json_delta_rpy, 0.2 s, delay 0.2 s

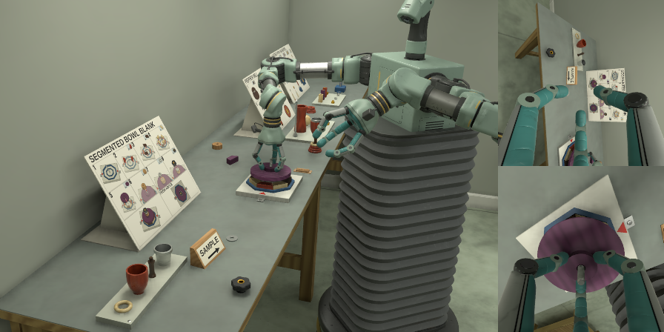R 464 -143 84, 0 0 -100, -99 13 0, 44, tips 0 -30 146, 26 14 146, -26 15 146. L 524 351 341, 81 -11 -57, 58 6 81, 45, tips 0 30 146, 26 -16 147, -26 -16 147. Base. Camera 1123 1477 778, -31 -88 -37, -94 33 1

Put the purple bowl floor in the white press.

{"right": {"position": {"x": -0.2, "y": -0.1, "z": -2.4}, "grip": 0.21, "thumb": {"thumb_x": 0.0, "thumb_y": -12.3, "thumb_z": 4.3}, "index": {"index_x": 14.1, "index_y": 9.8, "index_z": 6.5}, "middle": {"middle_x": -14.0, "middle_y": 8.3, "middle_z": 6.4}}}
